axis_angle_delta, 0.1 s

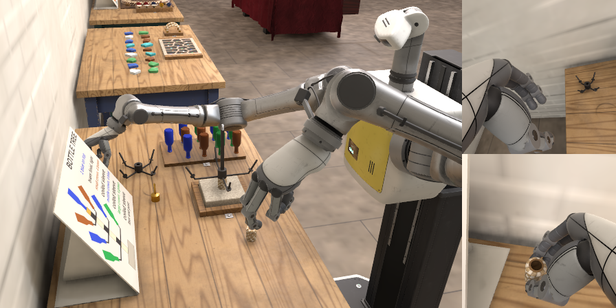R 866 -326 831, 9 46 -89, 98 -18 1, 23, tips 15 29 134, 25 68 135, 7 68 135, -11 45 63. L 529 384 1127, 7 -16 -98, -91 -42 0, 43, tips 14 -21 134, 26 -80 136, 7 -80 135, -11 -44 71. Base. Camera 737 971 1577, -21 -85 -48, -97 23 1

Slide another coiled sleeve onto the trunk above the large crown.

right position: -4.2 0.0 3.2; rotation: 0.02 0.07 1.00 7.5; gripper: 0.8; thumb: 0.0 1.1 -0.2; index: -0.1 -0.5 -0.2; middle: 0.0 -0.5 -0.2; ring: 0.0 0.1 -0.2
left position: 0.0 0.0 0.0; rotation: 0.67 -0.69 0.26 0.1; thumb: -0.1 0.0 0.0; ring: 0.0 0.0 0.0
base: 0.0 0.0 0.0
